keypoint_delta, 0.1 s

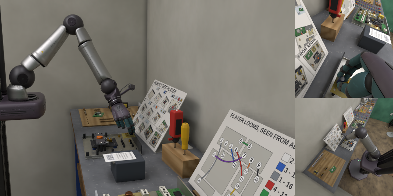R -72 468 1467, 32 94 9, 27 0 -96, 6, tips 14 37 124, 24 58 126, 6 57 125, -10 43 56, -22 42 51. Base. Camera 1368, 0 21 98, 100 -1 0

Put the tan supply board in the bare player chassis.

R501518494502499493498499504t501513496i498490496m500494497r500500500l500500500 B500500500
